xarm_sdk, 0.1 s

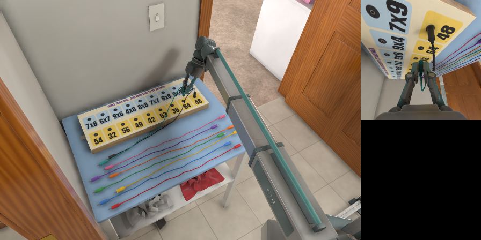R 526 -701 105, 28 49 -83, -86 50 0, 11. Base. Camera 378 222 1030, 11 -62 -78, -98 -20 2
arm.set_servo_cartesian([525.6, -701.5, 105.1, 180.0, 34.3, -120.2])
arm.set_gripper_position(100)
base.move(0.0, 0.0, 0.0)

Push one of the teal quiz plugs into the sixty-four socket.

arm.set_servo_cartesian([525.5, -701.4, 83.9, 179.9, 34.8, -120.0])
arm.set_gripper_position(0)
